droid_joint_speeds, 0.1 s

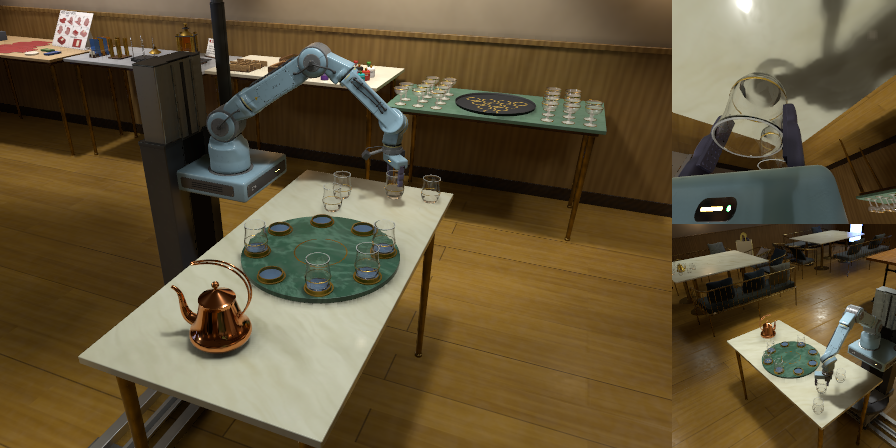R joints -9 50 0 83 -15 55 -50, 652 103 98, 0 1 -100, -70 71 0, 62. Torso joints 485. Base. Camera 1140 -1565 827, -34 81 -47, 92 39 0

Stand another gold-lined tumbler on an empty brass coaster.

[0.42, -0.14, 0.04, 0.20, -0.01, -0.08, -0.35, 0.28, 0.000, 0.000, 0.000, 0.00]
